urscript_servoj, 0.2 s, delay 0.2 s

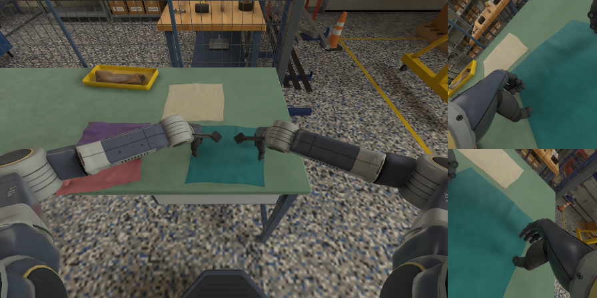R joints 40 69 -99 93 34 -64 67, 550 -129 877, 1 0 -100, 100 0 1, 47, tips 14 16 125, 21 78 125, 4 78 126, -13 78 122, -27 80 109. L joints 34 69 -97 89 37 -62 61, 563 97 878, 0 1 -100, -99 11 0, 46, tips 15 -17 124, 21 -78 125, 4 -77 125, -12 -78 122, -28 -80 110. Torso joints 600. Base. Head 0 52. Camera 109 0 1454, 61 0 -79, 0 -100 0
servoj([0.6928, 1.2036, -1.7330, 1.6300, 0.5900, -1.1190, 1.1714]) # right
rq_move(131) # right
set_thumb([0.014, 0.016, 0.125]) # right
set_index([0.021, 0.078, 0.125]) # right
set_middle([0.004, 0.078, 0.126]) # right
set_ring([-0.013, 0.078, 0.122]) # right
set_little([-0.027, 0.080, 0.109]) # right
servoj([0.5939, 1.2113, -1.6986, 1.5467, 0.6436, -1.0756, 1.0703]) # left
rq_move(132) # left
set_thumb([0.015, -0.017, 0.124]) # left
set_index([0.021, -0.078, 0.125]) # left
set_middle([0.004, -0.077, 0.125]) # left
set_ring([-0.012, -0.078, 0.122]) # left
set_little([-0.028, -0.080, 0.110]) # left
set_torso([0.600])
set_base([0.000, 0.000, 0.0000])
set_head([-0.0011, 0.9093])

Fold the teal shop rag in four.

servoj([0.6907, 1.1966, -1.7360, 1.6206, 0.5835, -1.1117, 1.1704]) # right
set_thumb([0.015, 0.016, 0.125]) # right
set_index([0.021, 0.078, 0.126]) # right
servoj([0.5931, 1.2038, -1.7024, 1.5408, 0.6356, -1.0696, 1.0713]) # left
rq_move(133) # left
set_thumb([0.015, -0.016, 0.124]) # left
set_base([0.000, 0.000, 0.0001])
